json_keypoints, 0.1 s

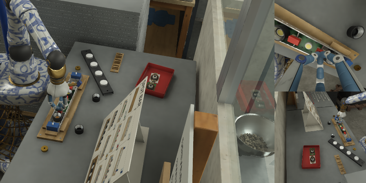R 328 -300 60, 0 -1 -100, -7 -100 1, 0, tips 0 -7 146, 6 3 146, -5 3 147. Base. Camera 653 -1352 1110, 0 76 -65, 99 8 10
{"arm": {"points": [327.1, -298.4, 179.5, 328.3, -289.8, 59.4, 327.0, -309.8, 59.7], "thumb": [0.0, -6.9, 146.3], "index": [6.3, 2.7, 146.4], "middle": [-5.3, 2.9, 146.5]}, "base": [0.0, 0.0, 0.000]}

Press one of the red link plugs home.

{"arm": {"points": [328.3, -297.3, 177.4, 329.5, -287.2, 57.3, 328.0, -309.1, 57.4], "thumb": [0.0, 4.6, 140.0], "index": [-9.2, -5.5, 136.9], "middle": [10.4, -5.6, 137.0]}, "base": [-0.1, -0.1, 0.000]}
